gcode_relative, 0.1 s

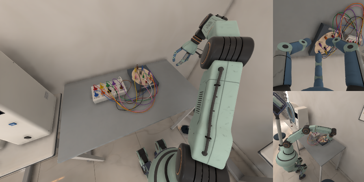R 475 -310 219, 7 41 -91, 11 90 42, 40, tips 0 -28 147, 24 14 147, -24 14 146. Base. Head -22 52. Camera 46 182 629, 57 -23 -79, -37 -93 0

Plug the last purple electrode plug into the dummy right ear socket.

M2
